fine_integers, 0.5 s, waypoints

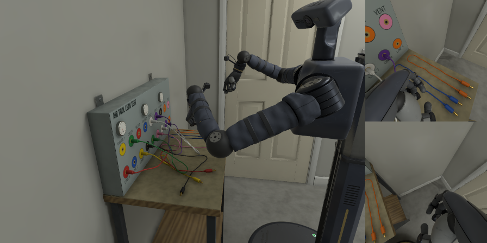R 466 -303 1050, -8 52 -85, 70 -58 -42, 11, tips 17 28 106, 17 66 108, 6 43 74, -10 40 66, -22 39 60. L 526 -9 952, -43 -28 -86, -86 42 29, 11, tips 18 -28 107, 17 -66 107, 6 -43 74, -10 -40 66, -21 -39 59. Base. Camera 170 988 1369, 40 -85 -35, -91 -41 -5
46638,-30267,104996,-23979,-10129,-1795,1099,1748,2846,10646,1746,6554,10767,636,4337,7412,-958,4008,6644,-2156,3878,5961,52567,-921,95171,14490,-21591,-106,1131,1761,-2837,10652,1739,-6601,10747,649,-4336,7444,-1004,-4041,6624,-2146,-3912,5939,0,0,0

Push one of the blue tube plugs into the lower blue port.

46532,-30227,104964,-23977,-10131,-1792,1082,1728,2754,10634,1741,6517,10761,631,4333,7394,-961,4013,6641,-2140,3871,5961,49788,-3273,94171,5878,-25881,123,1120,1758,-2851,10654,1695,-6658,10746,567,-4336,7448,-1010,-4046,6600,-2072,-3903,5911,-1,2,-2
